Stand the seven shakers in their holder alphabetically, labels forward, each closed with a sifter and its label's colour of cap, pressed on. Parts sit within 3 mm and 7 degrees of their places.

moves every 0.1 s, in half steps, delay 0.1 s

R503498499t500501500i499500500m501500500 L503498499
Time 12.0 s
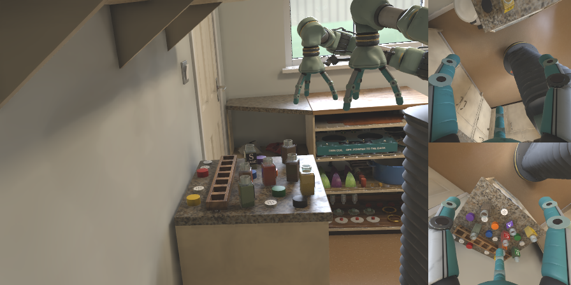C517 R583578628500600500505500400142t500418647i571541647m429541647e626536682 L599565532500600500495500600142t500582647i571459647m429459647e628523470

R500504504500494500500t500509500i492496500m508496500 L501498494
R496512516500486500500t500512500i490494500m510494500 L496498486
R484534539500468500500t500511500i491494500m509494500 L489498471
R472556565500446500500t500508499i491495499m509495499 L482498455
R461580588500426500500t500506500i491495500m509495500 L475498439
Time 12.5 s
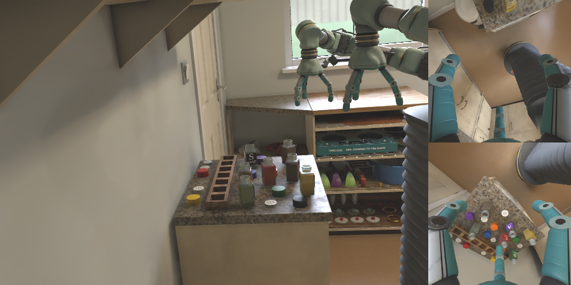C517 R581583633500600500520500402120t500432647i559534647m441534647e627538685 L598565528500600500495500600142t500582647i571459647m429459647e630523468

R453594602499412502500t500505500i491495500m509495500 L472498433
R454598600501414503500t500506500i490494500m510494500 L471498430
R462596587501424503500t500507500i490494500m510494500 L473496431
R475578560502446501500t500508500i490494500m510494500 L476496440
R487556534502468501500t500508500i490494500m510494500 L483498453
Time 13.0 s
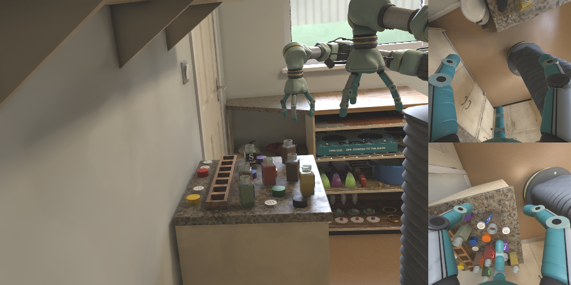C517 R571603652500600500570499428091t500442647i544525647m456525647e631547691 L591565514500600500495500600142t500582647i571459647m429459647e635523461

R495530513t500508500i490494500m510494500 L491498472
R500512504t500508500i490494500m510494500
Rt500508500i489494500m511494500
R503498499t500511500i494497500m506497500 L503498499
Rt500512500i495497500m505497500
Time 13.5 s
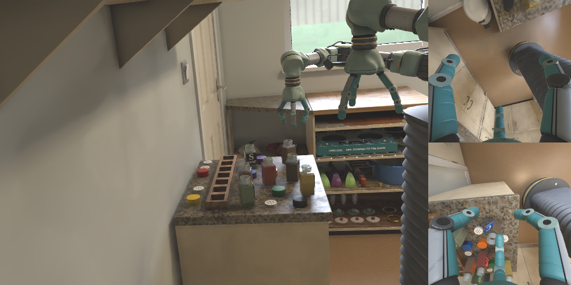C517 R570608655500600500574500433060t500455647i530517647m470517647e631549691 L590565511500600500495500600142t500582647i571459647m429459647e636523460

Rt500512500i497498500m503498500
Rt500501499i497498499m503498499
R504496498t500510497i485491495m515491495
R505494496t500505500i499500500m501500500 L504496498
Rt500510498i490494496m510494496 L505496499
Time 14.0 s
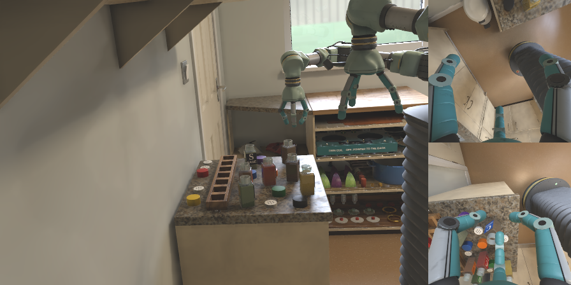C517 R571608654500600500574500433035t500469645i520511645m480511645e631549691 L590565511500600500495500600142t500582647i571459647m429459647e636523460

R504494498t500500501i507504502m493504502
Rt500499501
hold
Ri503502501
hold
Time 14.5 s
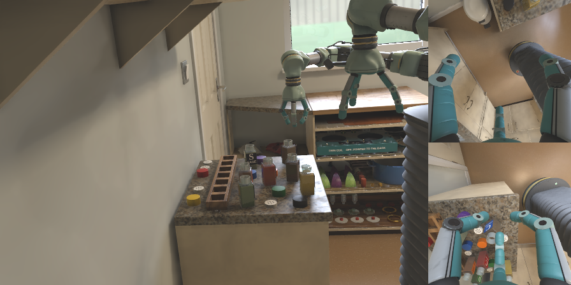C517 R571607654500600500574500433045t500470646i526515646m474515646e631549691 L590565511500600500495500600142t500582647i571459647m429459647e636523460

B505502500
B513505500
B523509500
B532512500
B540515500
B547518500
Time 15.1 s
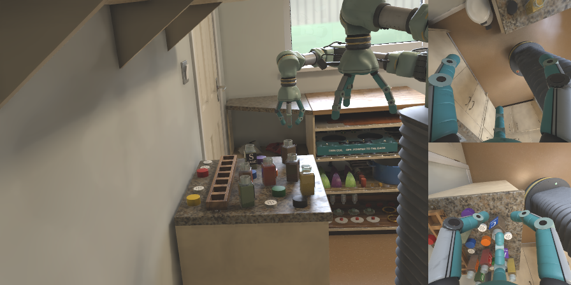C517 R561607650500600500574500433045t500470647i526515647m474515646e619549686 L581565507500600500495500600142t500582647i571459647m429459647e624523455

B551520500
B554521500
B554521500
L505496499 B553521500
B550519500
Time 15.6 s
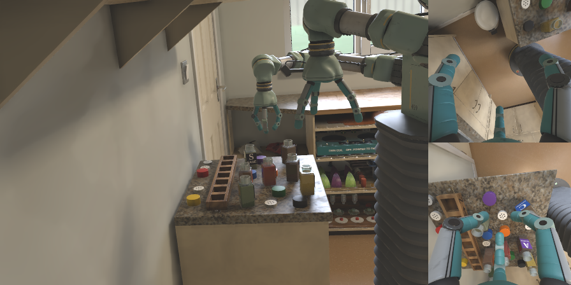C517 R536607639500600500574500433045t500470647i526515647m474515646e594549675 L555565496500600500495500600142t500582647i571459647m429459647e599523444

B546517500
B539515500
B531512500
B522508500
B512504501
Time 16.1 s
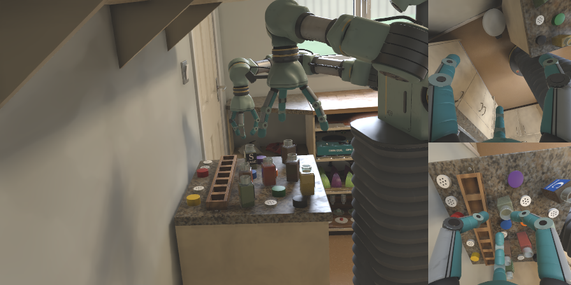C517 R516608630500600500574500433045t500470647i526515647m474515646e577549668 L535565487500600500495500600142t500582647i571459647m429459647e582523436

hold
hold
hold
hold
hold
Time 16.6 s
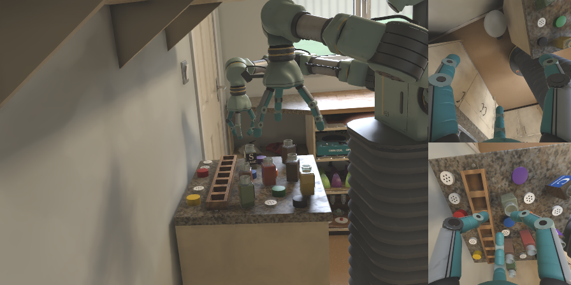C517 R516607630499600500574500433045t500470647i526515647m474515646e575549667 L535564486500600500495500600142t500582647i571459647m429459647e581523436

hold
hold
hold
hold
hold
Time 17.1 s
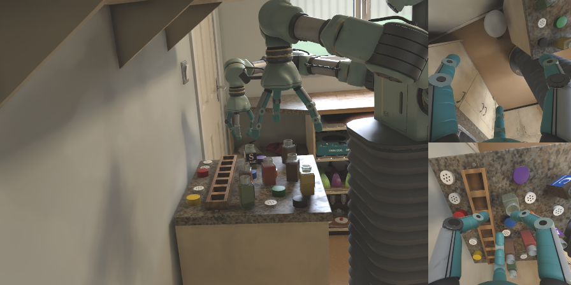C517 R515607629500600500574500433045t500470647i526515647m474515646e575549667 L534565486500600500495500600142t500582647i571459647m429459647e581523436

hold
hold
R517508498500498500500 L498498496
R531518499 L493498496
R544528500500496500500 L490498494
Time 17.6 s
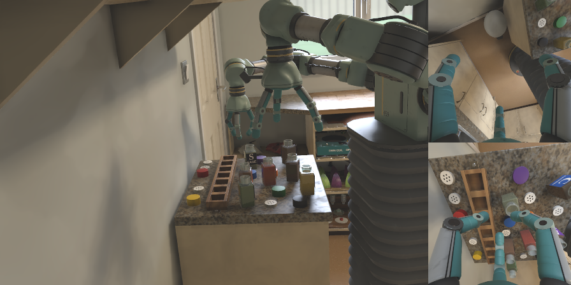C517 R516608629500600500574500433045t500470647i526515647m474515646e576550668 L534565486500600500495500600142t500582647i571459647m429459647e581523436

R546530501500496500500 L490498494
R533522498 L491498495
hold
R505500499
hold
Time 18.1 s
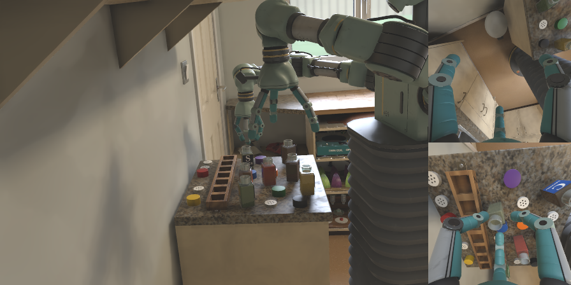C517 R522613630500600500576500435045t500470647i526515647m474515646e580552671 L532565485500600500495500600142t500582647i571459647m429459647e580523436

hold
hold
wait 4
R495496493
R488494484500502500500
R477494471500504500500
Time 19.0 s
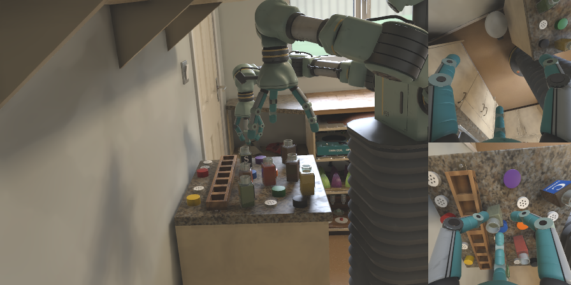C517 R521613629500600500576500435045t500470647i526515647m474515646e579552671 L532565485500600500495500600142t500582647i571459647m429459647e580523436

R473496466
R477498471500504500500
R488500484
hold
R503498499
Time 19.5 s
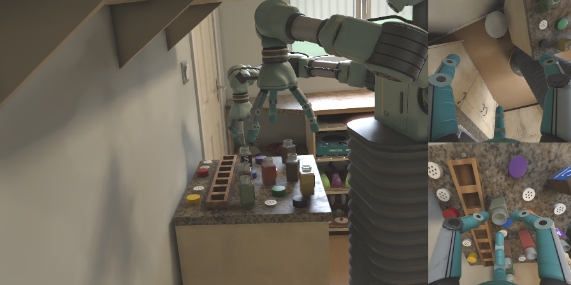C517 R517613624500600500574500433045t500470647i526515647m474515646e574552666 L532565485500600500495500600142t500582647i571459647m429459647e580523436

hold
hold
hold
R502508497
R502520497t500505499i493496498m507496498
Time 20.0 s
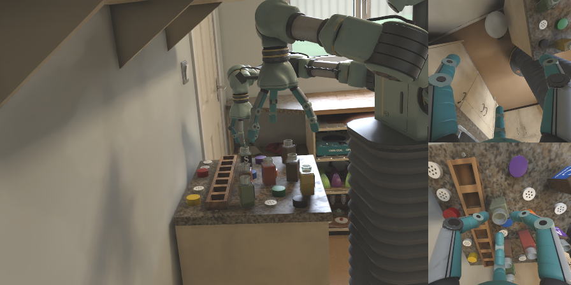C517 R517613624500600500574500433045t500470647i526515647m474515646e574552666 L532565485500600500495500600142t500582647i571459647m429459647e580523436

R504534498t500502500i498499500m502499500
R503536499t500507498i491495497m509495497
R503528499t500499501i502501501m498501501
hold
hold
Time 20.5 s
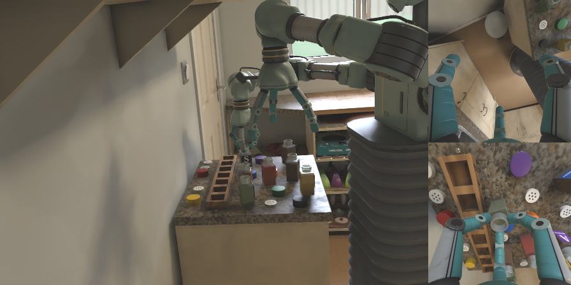C517 R517620624500600500574500433037t500473647i523513646m477513646e574556666 L532565485500600500495500600142t500582647i571459647m429459647e580523436

hold
hold
Rt500506500i493496500m507496500
Ri491495500m509495500
Rt500506500i495497500m504497500
Rt500506500i499500500m502499500
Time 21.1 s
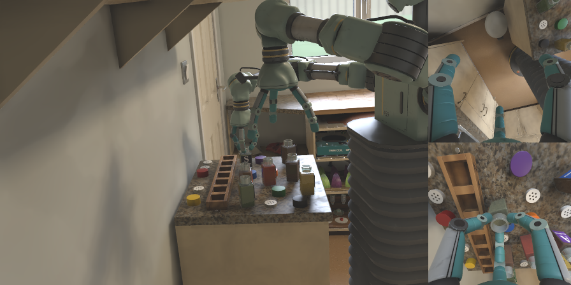C517 R517620624500600500574500433030t500477647i519511647m480511647e574556666 L532565485500600500495500600142t500582647i571459647m429459647e580523436

Rt500505498i494496497m506497497
Rt500509496i488493494m512493494
Rt500512494i483490491m516490491
hold
R502486501500498500500t500511495i485491492
R501468503500494500500m515492493
R493444512499480502500
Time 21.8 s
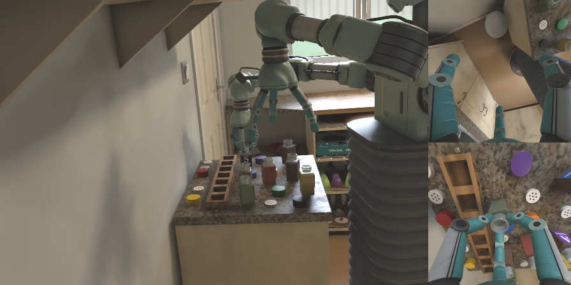C517 R517619624500600500574500433027t500479647i518511646m481511646e574555666 L532565485500600500495500600142t500582647i571459647m429459647e580523436

R486422524499460502500
R474424541500432500500
R465444556500406500500
R459474568500388500500
R455494575500378500500 L503498499
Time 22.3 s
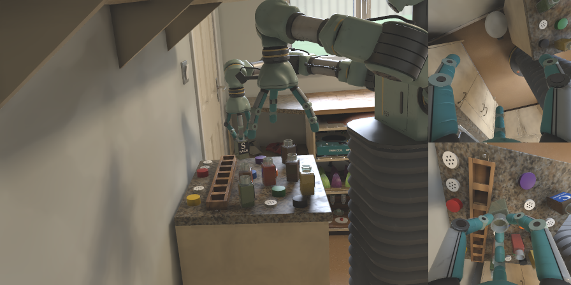C517 R512607631500600500595500469027t500479647i518511646m481511646e574547666 L532565485500600500495500600142t500582647i571459647m429459647e580523436

R454506573502380501500
R457516567502386501500
R464518558501402503500
R475518543501426503500
R487510527501454503500
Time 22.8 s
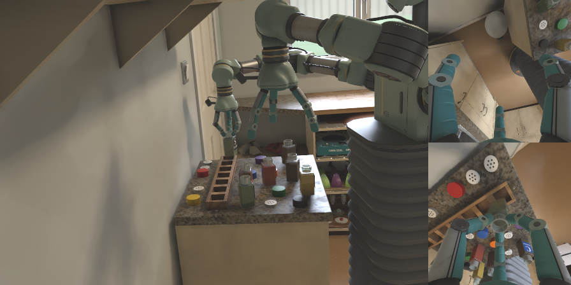C517 R502610646500600500588500548027t500479647i518511646m481511646e571547663 L532565485500600500495500600142t500582647i571459647m429459647e580523436

R496504511502478501500
hold
hold
hold
hold
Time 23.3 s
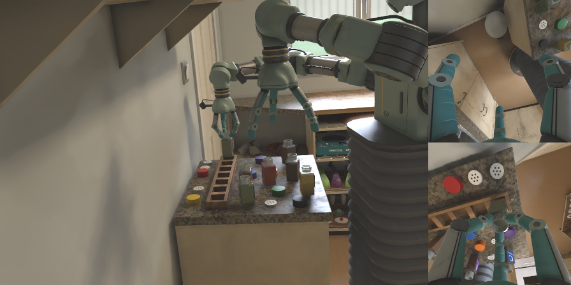C517 R501611649500600500580500560027t500479647i518511646m481511646e571548662 L532565485500600500495500600142t500582647i571459647m429459647e580523436

hold
R502494497
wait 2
R504496498
R504500498
R504504498500498500500
R504508498i485492493m516493493
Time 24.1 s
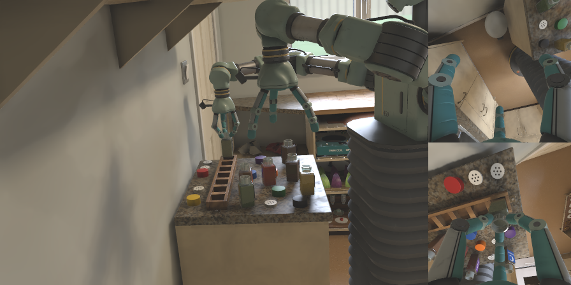C517 R501612648500600500580500560027t500479647i518511646m481511646e571548662 L532565485500600500495500600142t500582647i571459647m429459647e580523436

R504508498
R504510498
R504510498
R504510498
R504510498
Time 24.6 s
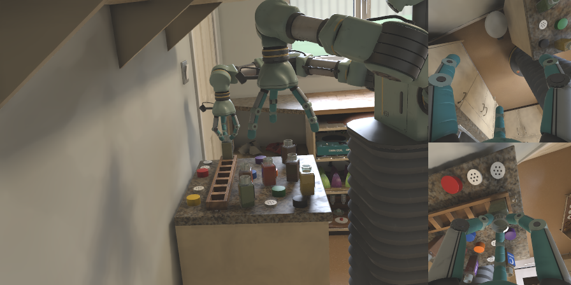C517 R501615648500600500580500561027t500479646i518511646m482511646e571549662 L532565485500600500495500600142t500582647i571459647m429459647e580523436

R504510498
R503510499
R503510499
R503510499
hold
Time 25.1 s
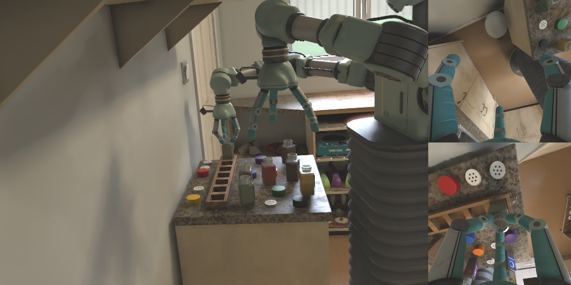C517 R501618648500600500580500561027t500479646i518511646m482511646e570551662 L532565485500600500495500600142t500582647i571459647m429459647e580523436

hold
R504496498t500510495i485493493m514493493
Rt500504498i493497497m506497497
Rt500499500i501500500m499500500
Rt500498500i502501500m499501500
R503494499t500497500i502501500m498501500
R503490499t500497500i503502500m497502500
R503472499t500493500i506503500m494503500
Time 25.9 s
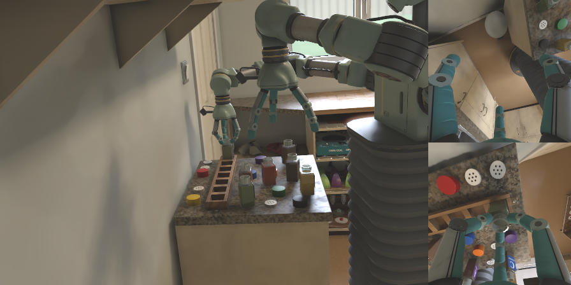C517 R501617648500600500580500561032t500476646i521512647m480513646e570551662 L532565485500600500495500600142t500582647i571459647m429459647e580523436

R506454497
R526442492
R547444486
R586460475m499500500
R617478468498498499500
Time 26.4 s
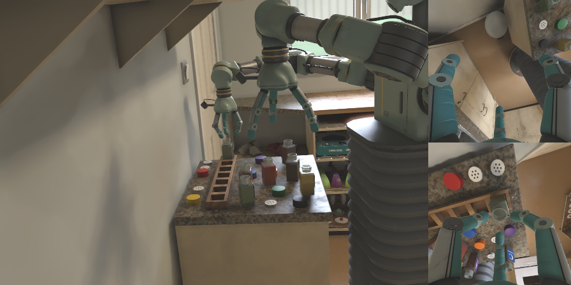C517 R505609647500600500580500561045t500470646i526515647m474515646e576546667 L532565485500600500495500600142t500582647i571459647m429459647e580523436

R642496461
R653504458498496499500
R657512456
R658516454
R649520456499498497500
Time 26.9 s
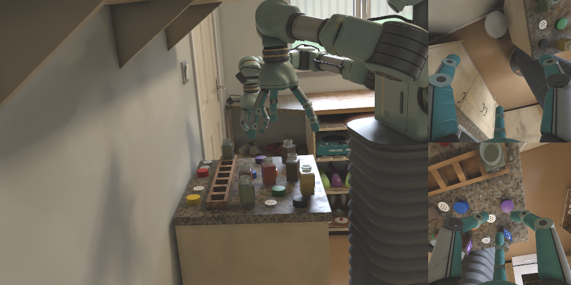C517 R535609639499600500578501562045t500470646i527515647m474515646e595549681 L532565485500600500495500600142t500582647i571459647m429459647e580523436

R637520458499496497500
R607518469
R575512478
R541506489
R517502494500500500500
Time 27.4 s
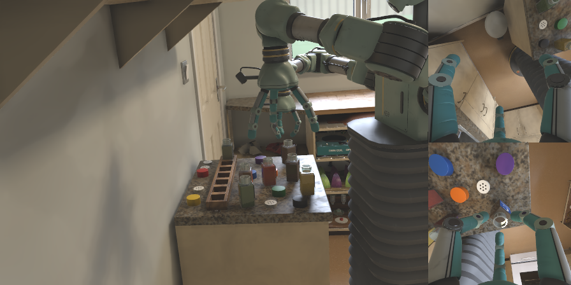C517 R559613633500600500577500564045t500470646i527515647m474515646e606553686 L532565485500600500495500600142t500582647i571459647m429459647e580523437

hold
hold
hold
R503508499500498500500i499500500
R503520499500494500500t500504499i495497498m505497498
R503532499t500502500i498499500m501499500
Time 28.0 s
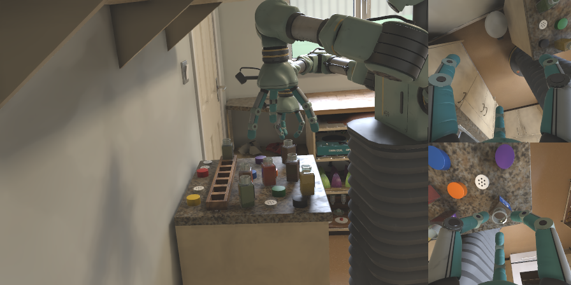C517 R560614633500600500577500564045t500470646i526515647m474515646e606554686 L532565485500600500495500600142t500582647i571459647m429459647e580523436

R503536499t500504499i495497498m505497498
R503526499t500499501i501500501m498501501
R501514498m499501501
Ri502501501
hold
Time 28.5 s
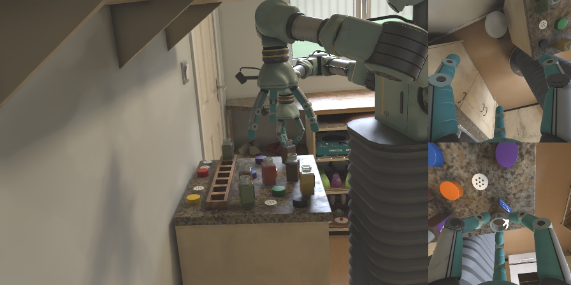C517 R560620633500600500576500566040t500472647i524514647m476514646e606555686 L532565485500600500495500600142t500582647i571459647m429459647e580523436

hold
R503496499t500505500i496498500m503498500
Rt500509500i493496500m507496500
Rt500505498i495497498m505497498
Rt500503500i498499500m502498500
Rt500502499i498499499m501499499
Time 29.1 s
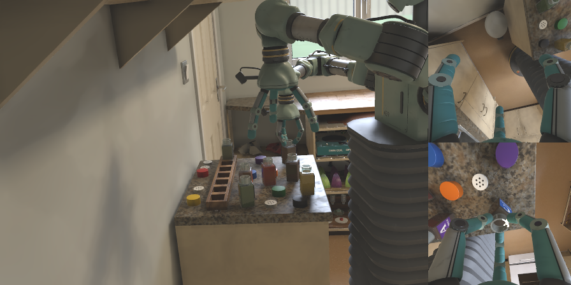C517 R560620633500600500576500565030t500477646i520511646m480512646e606555686 L532565485500600500495500600142t500582647i571459647m429459647e580523436

Rt500507498i493496498m507496498
Rt500511495i487493494m513493494
Rt500513495i485491493m515491493
R498492496500502500500t500512495
R478474485500510500500e470478488
R451450472500522500500
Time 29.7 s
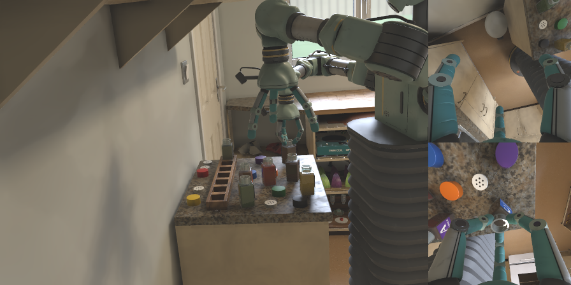C517 R559619632500600500577500564027t500479646i518511646m481511646e605555686 L532565485500600500495500600142t500582647i571459647m429459647e580523436

R410428451500540500500
R376422431500558500500
R347438413500574500500
R337462402500586500500
R337484395500594500500
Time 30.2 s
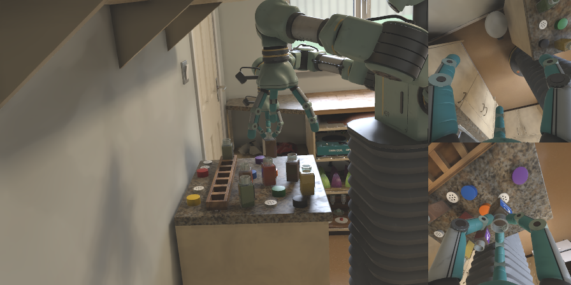C517 R533607618501600500596499527027t500479646i518511646m481511646e580546671 L532565485500600500495500600142t500582647i571459647m429459647e580523437

R341492391502600501500
R356496390501602503500
R369498391501604503500
R390498394501606503500
R407498396501606503500
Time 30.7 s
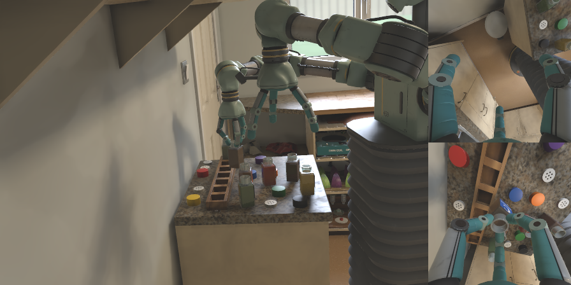C517 R503606595501600500589499455027t500479646i518511646m481511646e556547641 L532565485500600500495500600142t500582647i571459647m429459647e580523436

R428502401501606503500
R444506404501604503500
R464516410499600502500
R479520419501594503500
R494520439499574502500
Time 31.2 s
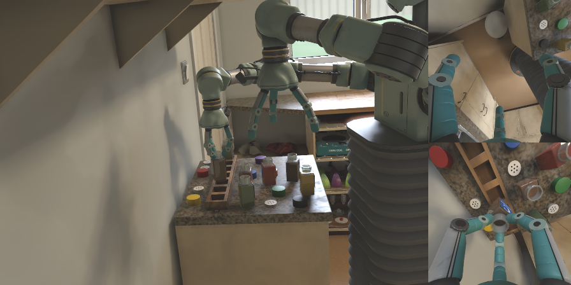C517 R491609574501600500534499406027t500479646i518511646m481511646e548551617 L532565485500600500495500600142t500582647i571459647m429459647e580523436

R502514460502552501500
R505506480500528500500
hold
hold
hold
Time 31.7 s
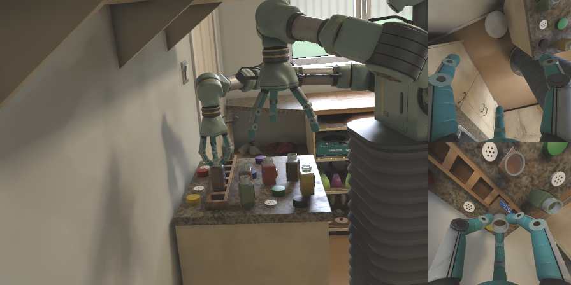C517 R491611568500600500511500401027t500479646i518511646m481511646e547553612 L532565485500600500495500600142t500582647i571459647m429459647e580523436

hold
Rm515493493
R504496505
hold
R503496506
hold
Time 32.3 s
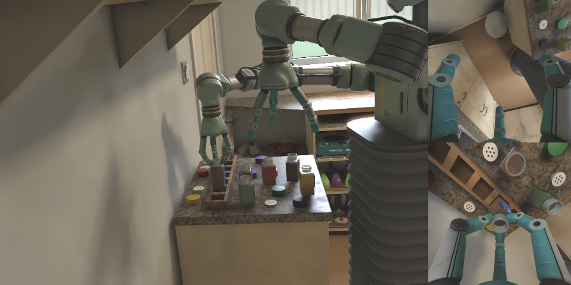C517 R491611569500600500511500401027t500479646i519511646m481512646e547553613 L532565485500600500495500600142t500582647i571459647m429459647e580523436

hold
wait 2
R506500501
R506502501
R506506501
R503508502
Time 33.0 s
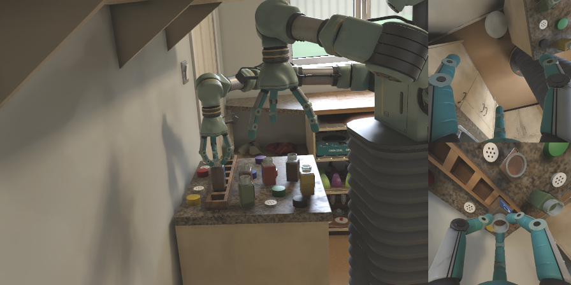C517 R491612569500600500512500401027t500479646i519511646m481512646e547554613 L532565485500600500495500600142t500582647i571459647m429459647e580523436

R503510502
R503512502
R503512502499500502500t500511496m514491493
R503512502
R503512502
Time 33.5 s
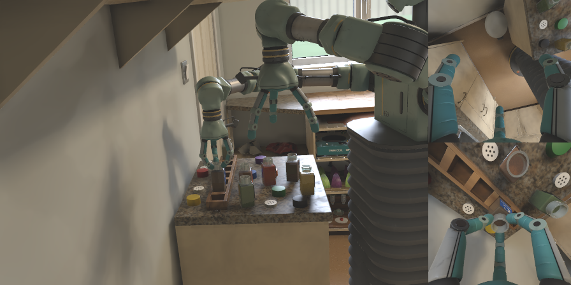C517 R491615569500600500512500401027t500479646i518511646m481511646e547556614 L532565485500600500495500600142t500582647i571459647m429459647e580523436

R504510500
R504510500
R504510500
R503508502
R503504502
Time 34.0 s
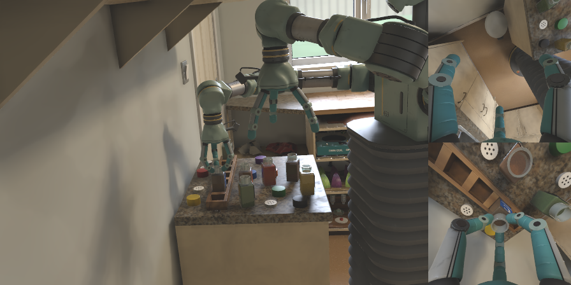C517 R491617569500600500512500401027t500479646i518511646m481511646e547558614 L532565485500600500495500600142t500582647i571459647m429459647e580523436

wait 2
R503498502t500508497i490494495m510494496
R503496502t500502499i497498499m503498499
Rt500499500i501500500m499500500
R503496502t500498500i502501500m498501500
R503496502t500497500i503502500m497502500
R503492502t500495500i504502500m497502500
R503474502t500493500i505503500m494503500
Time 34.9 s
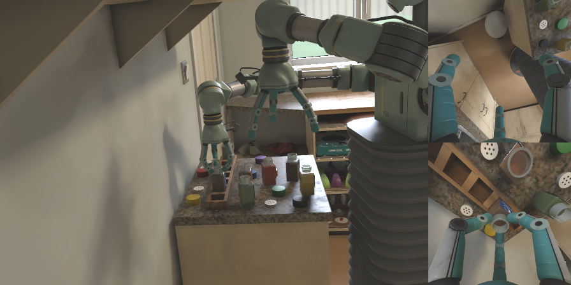C517 R491617569500600500512500401035t500475647i522513646m478513646e547557614 L532565485500600500495500600142t500582647i571459647m429459647e580523436

R508454502m496502500
R523442508500496500500i503502500
R547446518500492500500
R582466533500486500500
R612488546500482500500
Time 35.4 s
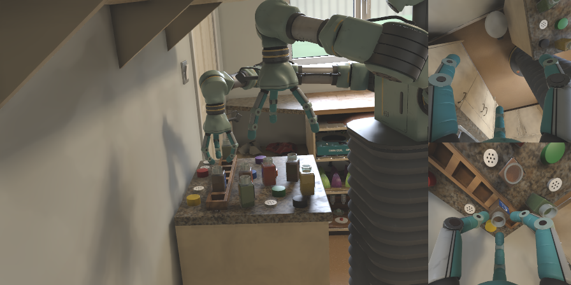C517 R497608571499600500515500401044t500470647i526515646m474515646e548551621 L532565485500600500495500600142t500582647i571459647m429459647e580523436

R635508554500478500500
R645516557498476499500
R644520555499476497500
R632522550499478497500
R604518539501482498500
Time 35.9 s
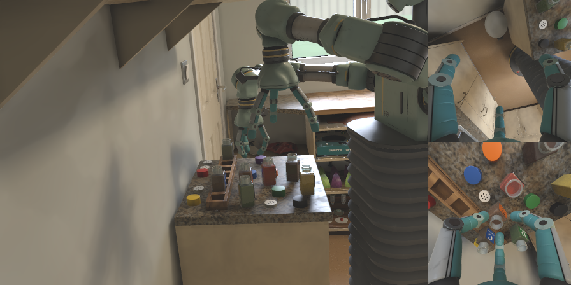C517 R525611583499600500531500405045t500470647i526515646m474515646e558554646 L532565485500600500495500600142t500582647i571459647m429459647e580523436

R572512527501488498500
R539506513
R518502505
hold
hold
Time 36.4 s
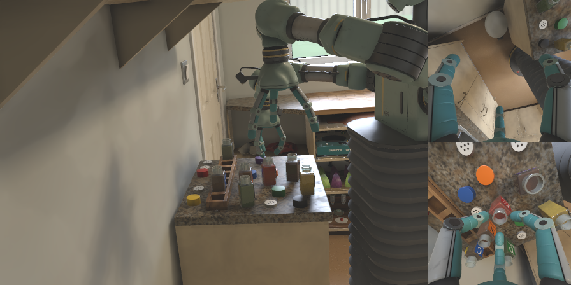C517 R534613587500600500536500407045t500470647i526515646m474515646e562556652 L532565485500600500495500600142t500582647i571459647m429459647e580523436

hold
hold
hold
R501498498
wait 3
R503510499
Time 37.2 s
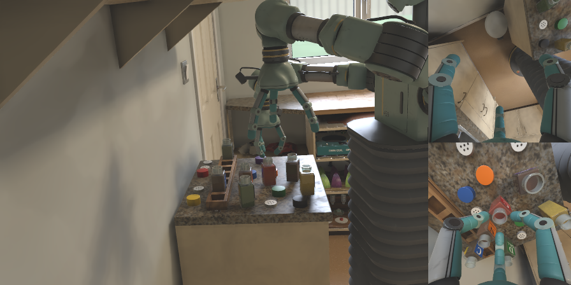C517 R534613587500600500536500407045t500470647i526515646m474515646e561556652 L532565485500600500495500600142t500582647i571459647m429459647e580523436

R503520499t500504499i495497499m505497499
R503534499t500502500i499499500m502499500
R503536499t500504499i495497499m505497499
R503528499t500499501i501500501m499500501
hold
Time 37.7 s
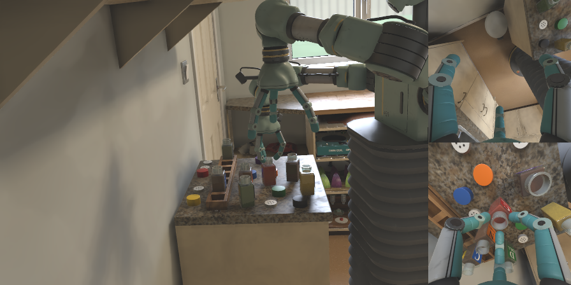C517 R534619587500600500536500407037t500473646i523513646m477513646e561560652 L532565485500600500495500600142t500582647i571459647m429459647e580523436

hold
Rm499501500
hold
Rt500505500i496498500m504498500
Rt500506500i495497500
Rt500506500i495497500m505497500
Rt500506500i495497500m505497500
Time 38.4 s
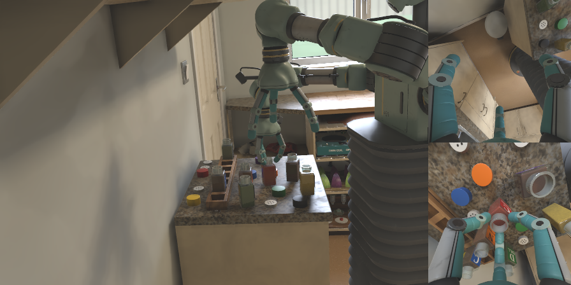C517 R534620586500600500536500407033t500476647i521512647m479512647e561560652 L532565485500600500495500600142t500582647i571459647m429459647e580523436

Rt500503500i495497500m505497500
Rt500504498i496498498m504498498
Rt500508496i490495495m509495495
Rt500513494i485492492m515492492
R499494502t500513494i484491492m516491492
R488472514500502500500i485491492m515491492
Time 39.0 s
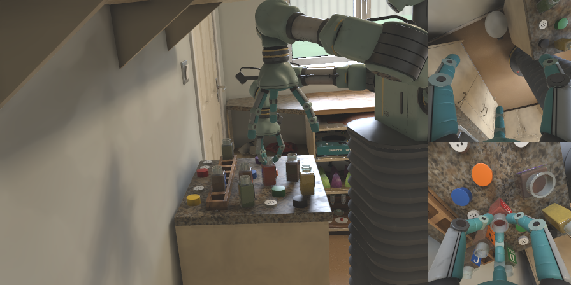C517 R534620587500600500536500407027t500479647i518511647m481511647e561560652 L532565485500600500495500600142t500582647i571459647m429459647e580523436

R467448530498506499500
R433426549500512500500
R403420560500516500500
R376440547500520500500
R365468519500522500500
